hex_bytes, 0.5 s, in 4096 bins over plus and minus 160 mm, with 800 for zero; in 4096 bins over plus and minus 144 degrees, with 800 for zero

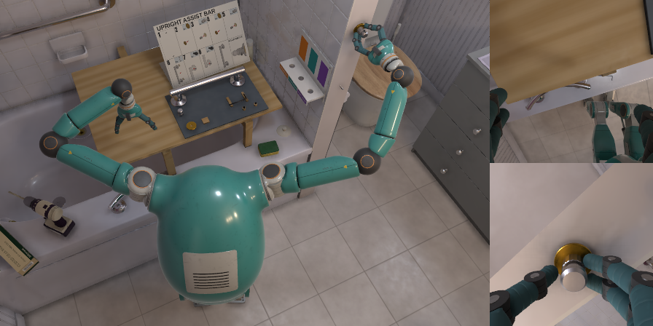R 438 1002 1170, -42 0 91, -56 78 -26, 26, tips 0 -22 146, 12 20 147, -12 21 147. L -415 1356 998, 0 100 0, 100 0 7, 126, tips 0 75 145, 12 -74 147, -12 -74 147. Base. Camera 2329, 2 85 53, 100 -2 0

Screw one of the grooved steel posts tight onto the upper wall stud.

7EF80E7FE7FE805488CAF800800800800800800800800800800800800800800800000800800800800800800800800800800800800
